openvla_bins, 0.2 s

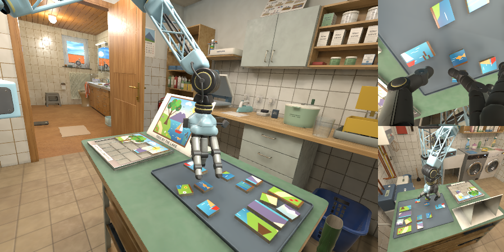R 31 122 634, -9 96 25, 23 27 -94, 33, tips 0 -29 176, 30 125 157, 0 27 178, -30 119 162. Base. Camera 363, 8 -96 -26

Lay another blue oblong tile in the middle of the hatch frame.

162 140 103 124 174 142 56 128 128 128 128 128 128 128 128 128 128 128 128 128 128 128
